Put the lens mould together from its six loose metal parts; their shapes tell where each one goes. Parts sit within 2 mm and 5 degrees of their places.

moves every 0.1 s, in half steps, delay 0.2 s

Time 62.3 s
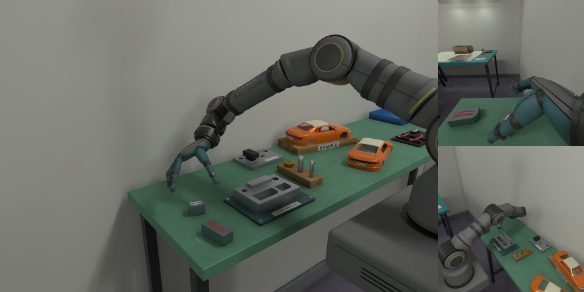C520 R485585417518570431403500474080t512490603i520589604m505590605e559519419

R504492501502534500500t500513500i500489500m500488500
R504492501506542499500t500505500i500490500m500488500e541440490
R506490501510548498500t500506500i500497500m500493500
R506490499514548497500i500496500m500495500
R506490499516548496500i500499500m500499500
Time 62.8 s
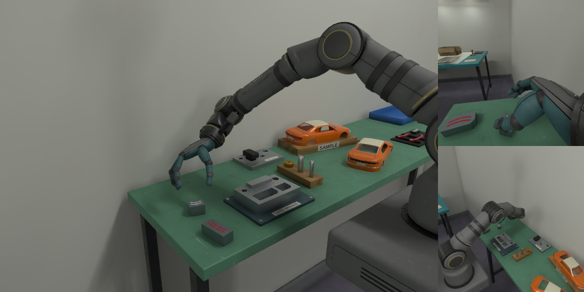C520 R485584417509571430401500487055t512507605i520573606m505576605e563512418

R505490497519548493500t501507499i500496499m500497499
R505490497521548493500t500501500i500499500m500499500
R505490497523546492500t500507500i500496500m500495500
R505492497525546492500t500497500i500501500m500499500
R505494497527544492500i500501500
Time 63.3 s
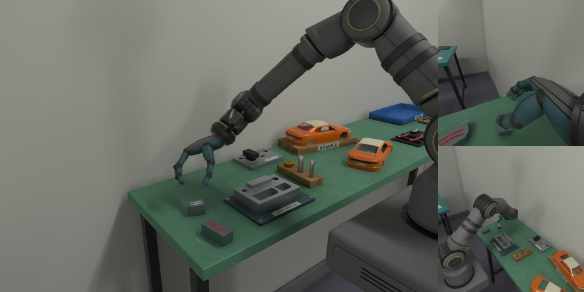C520 R485583417489577437402502520042t513514604i520567605m505569605e571499411

R503494495529544491500m500501500
R503496497528542489500t500498500
R503498495528542489500
R503500495528542487500e493478444
R501500496527544485500e482482434
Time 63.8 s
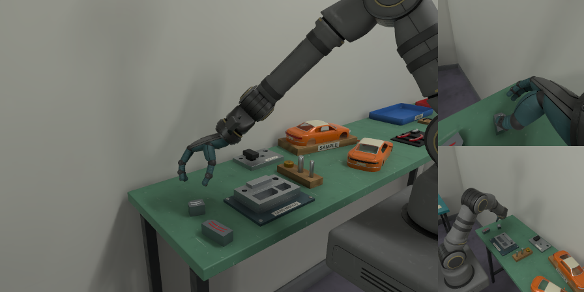C520 R485582417477587457413501549043t513511604i520567605m505567605e575491401

R499502496525544484500
R499504496523544482500
R501514498520544479500
R500522498517544475500
R500530498514544474500
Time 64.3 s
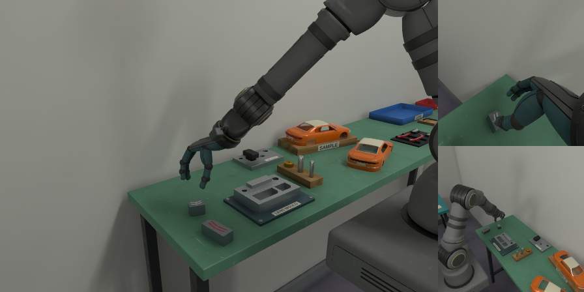C520 R485582416476595481431497572044t513511604i520567605m505567605e573488391

R498532499512544474500
R500530498509542475500
R498526499507538478500
R500518500504532481500
R500512500503524485500
